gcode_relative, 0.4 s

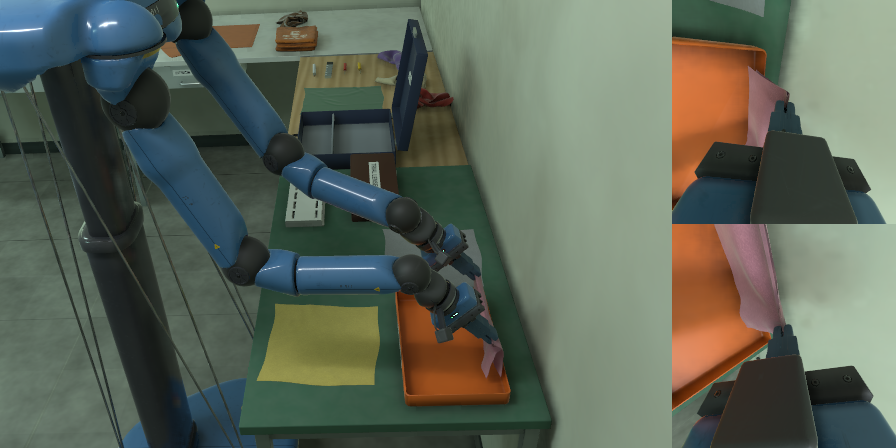R 702 -286 132, 71 0 -71, 71 1 71, 2. L 702 -84 131, 71 0 -71, 71 0 71, 3. Base. Camera 453 -1264 1070, -4 83 -56, 100 1 -5

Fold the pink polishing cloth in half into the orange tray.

T1 G91 G1 X-7.8 Y0.2 Z-13.3 A0.0 B0.0 C0.0 S3.5
T2 G91 G1 X-8.6 Y-0.3 Z-13.5 A0.0 B0.0 C0.0 S3.7
